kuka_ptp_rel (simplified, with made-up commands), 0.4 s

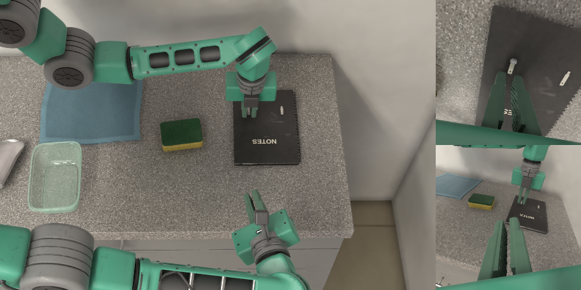R joints 2 3 57 16 115 -123 93, 477 -26 156, -20 95 -25, 89 28 37, 7. L joints 2 10 6 81 139 121 46, 487 255 19, 0 0 -100, 100 -1 0, 11. Torso joints 422. Camera 417 -595 1248, 0 53 -85, 100 0 -1

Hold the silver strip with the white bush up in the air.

R: GRIP(8.5)
L: PTP_REL {A1 0.00, A2 0.27, A3 -0.71, A4 -0.97, A5 1.21, A6 -2.15, A7 1.21}
